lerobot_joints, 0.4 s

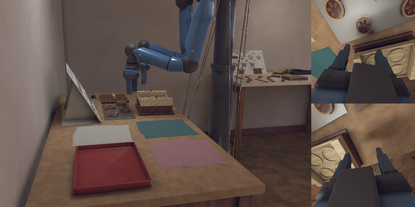R joints -17 -11 122 0 -112 26, 347 -135 142, 0 0 -100, -16 -99 0, 66. L joints -17 4 104 0 -109 -9, 439 104 130, -1 0 -100, -44 -90 0, 66. Torso joints 802. Base. Camera 546 1728 460, -14 -96 -24, -99 14 1
{"right_j1.pos": -16.7, "right_j2.pos": -10.5, "right_j3.pos": 122.1, "right_j4.pos": 0.2, "right_j5.pos": -111.7, "right_j6.pos": 25.9, "right_grip.pos": 70, "left_j1.pos": -17.2, "left_j2.pos": 4.4, "left_j3.pos": 104.3, "left_j4.pos": 0.1, "left_j5.pos": -109.0, "left_j6.pos": -9.0, "left_grip.pos": 70, "t1.pos": 802.1, "forward.pos": 0.0, "left.pos": 0.0, "turn_left.pos": 0.0}

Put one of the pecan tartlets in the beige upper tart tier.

{"right_j1.pos": -8.7, "right_j2.pos": -7.6, "right_j3.pos": 119.3, "right_j4.pos": -0.3, "right_j5.pos": -111.4, "right_j6.pos": 22.4, "right_grip.pos": 70, "left_j1.pos": -17.5, "left_j2.pos": 9.5, "left_j3.pos": 92.8, "left_j4.pos": 0.0, "left_j5.pos": -102.5, "left_j6.pos": -24.3, "left_grip.pos": 70, "t1.pos": 802.1, "forward.pos": -0.2, "left.pos": 0.1, "turn_left.pos": 0.0}
